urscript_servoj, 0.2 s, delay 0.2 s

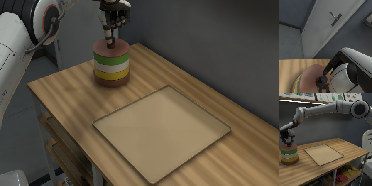R joints -49 57 46 -2 47 -32, 591 674 937, 3 -1 -100, 46 89 1, 18, tips 21 37 177, 22 90 178, 8 63 108, -14 58 97, -31 57 87. Torso joints 501. Camera 225 -346 1499, 35 71 -61, 91 -42 3
servoj([-0.8508, 0.9917, 0.8031, -0.0328, 0.8250, -0.5633])
rq_move(221)
set_thumb([0.021, 0.037, 0.177])
set_index([0.022, 0.090, 0.178])
set_middle([0.008, 0.063, 0.108])
set_ring([-0.014, 0.058, 0.097])
set_little([-0.031, 0.057, 0.087])
set_torso([0.501])

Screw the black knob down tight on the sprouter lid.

servoj([-0.8506, 0.9923, 0.8025, -0.0341, 0.8256, -0.5627])
rq_move(243)
set_thumb([-0.001, 0.046, 0.177])
set_index([0.043, 0.082, 0.179])
set_ring([-0.014, 0.058, 0.096])
